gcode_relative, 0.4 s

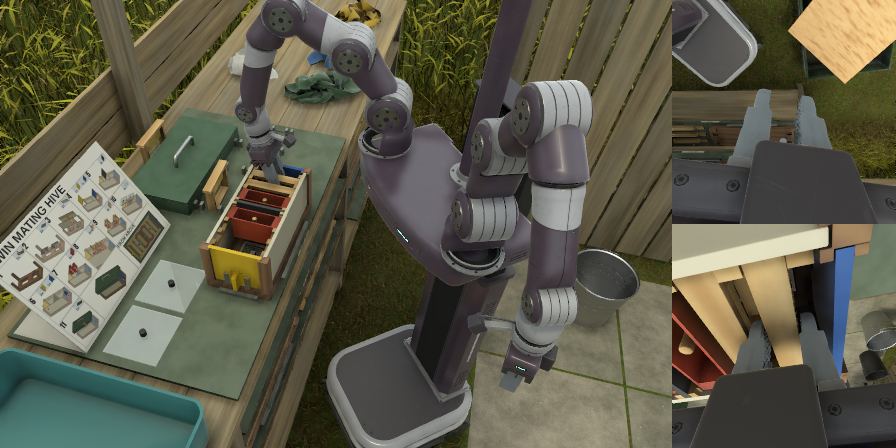R 295 -339 151, -20 17 -97, -65 -76 0, 29. L 139 437 270, -1 1 -100, 78 63 0, 24. Base. Camera 639 719 1151, -31 -61 -73, -91 42 3

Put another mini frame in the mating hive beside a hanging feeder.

T1 G91 G1 X11.2 Y-9.9 Z39.3 A-1.0 B-0.8 C-7.1 S29.0
T2 G91 G1 X-0.4 Y0.2 Z0.0
